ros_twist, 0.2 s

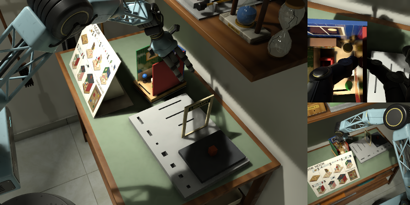R 867 210 165, 41 -4 -91, 16 -98 11, 1, tips 0 -12 176, 30 94 176, 0 12 178, -30 94 176. Base. Camera 374 -699 973, 28 64 -71, 92 -40 0

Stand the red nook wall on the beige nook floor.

twist: {linear: {x: 0.000, y: 0.000, z: 0.000}, angular: {x: 0.00, y: 0.00, z: 0.00}}
gripper: {position: 0.001}
thumb: {thumb_x: 0.000, thumb_y: 0.000, thumb_z: 0.000}
index: {index_x: 0.000, index_y: 0.000, index_z: 0.000}
middle: {middle_x: 0.000, middle_y: 0.011, middle_z: 0.000}
ring: {ring_x: 0.000, ring_y: 0.000, ring_z: 0.000}
cmd_vel: {linear: {x: 0.000, y: 0.000}, angular: {z: 0.00}}
